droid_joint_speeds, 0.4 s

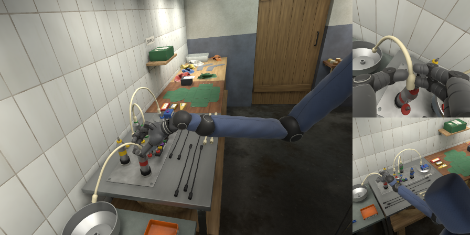R joints 22 17 -6 91 10 -55 86, 1023 -448 205, 83 -27 -49, -13 -94 31, 9, tips 0 -17 157, 15 12 159, -15 16 160. Torso joints 936. Base. Camera 882 290 701, -7 -88 -47, -98 15 -12

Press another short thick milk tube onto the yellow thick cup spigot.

[0.00, 0.06, 0.10, -0.29, -0.05, 0.89, 0.13, 1.00, 0.000, 0.000, 0.000, 0.000, 0.000, 0.000, 0.000, 0.000, 0.000, 0.001, 0.000, 0.000, 0.000]
